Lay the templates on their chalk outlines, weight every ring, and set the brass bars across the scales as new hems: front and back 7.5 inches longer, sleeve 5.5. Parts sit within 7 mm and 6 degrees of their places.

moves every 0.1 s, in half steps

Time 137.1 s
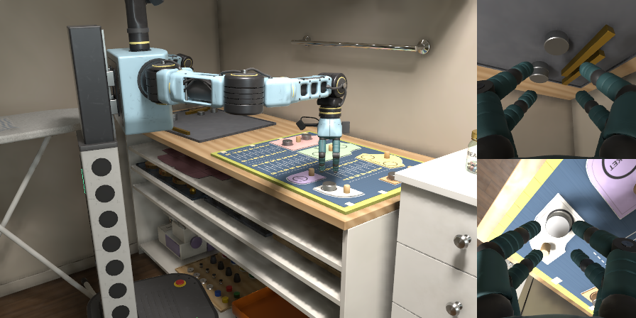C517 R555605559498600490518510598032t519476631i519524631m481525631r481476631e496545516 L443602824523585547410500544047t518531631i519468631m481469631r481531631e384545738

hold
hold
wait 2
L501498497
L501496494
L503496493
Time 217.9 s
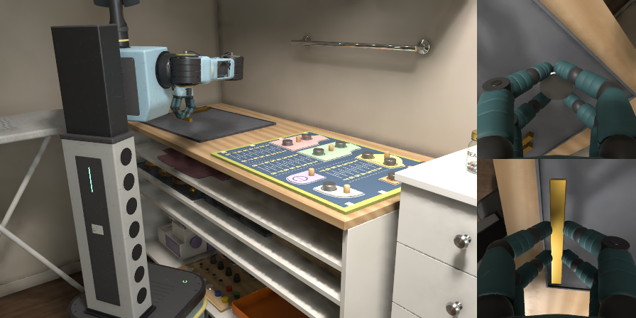C517 R434605739490599493578512561007t519490630i519513631m481512630r481489630e489550684 L402605784501600501402500522001t521505627i519488629m481486630r481514630e339565742

R600494456500502500500e573492448 L573496387498518501500
R607496454 L578496381498520501500e530502501
R610496452 L579498378498520501500e537494504
R610496452499502498500 L579496375500520500500e543480507
R610498452 L579498375499520498500e553488503
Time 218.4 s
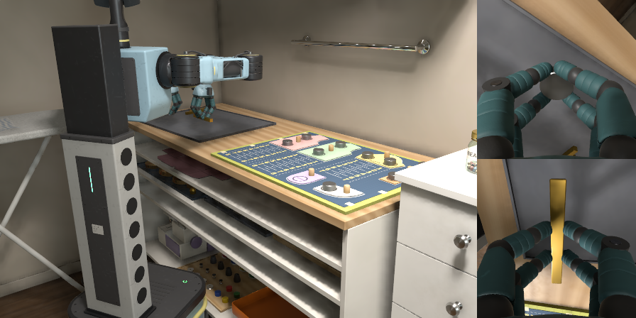C517 R457605730490599494579512561007t519490630i519513631m481512630r481489630e505549670 L418605759500600501407499536000t521505627i519488629m481486630r481514630e345565742

R611498453497504499500 L579498375499520498500t497483489i500534476m500537475e562492499
R611498453t500525485i500461471 L579498375497520499500e571486497
R610498452 L578498376497520499500e580484493
R610496452499502498500 L578498376498522501500e585490486
R608496453 L578498376500522500500e592498476
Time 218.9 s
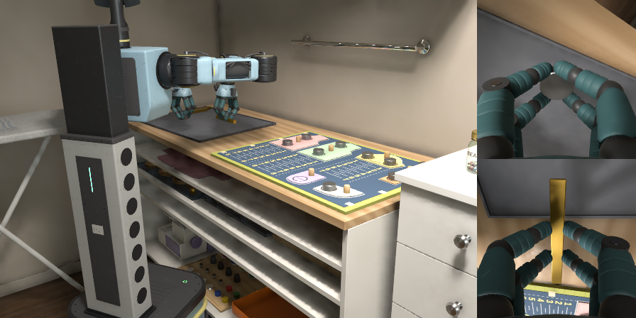C517 R481605720490599493580512559007t519489630i519513631m481512630r481489630e516548652 L435605733500600501413499550001t521505627i519488629m481486630r481514631e361562741

R608496453 L578496376499520498500e597500468
R605496455500502500500 L574496382499520498500
R599496457 L569496388499518498500
R580496465 L557498406499516498500
R558496475501502497500 L540498431499512498500
